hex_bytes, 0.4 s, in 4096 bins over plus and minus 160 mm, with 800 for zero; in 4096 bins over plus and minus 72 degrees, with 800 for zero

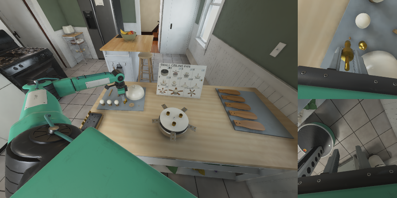R 582 377 -199, 0 100 0, 86 0 -52, 38. L -208 570 580, 0 100 0, -26 0 97, 26. Base. Head 30 45. Camera 679, 0 71 71, 100 0 0

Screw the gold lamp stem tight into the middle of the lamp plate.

800800800800800800A7C4DE5135F77F77FC54FFEE800800800800800
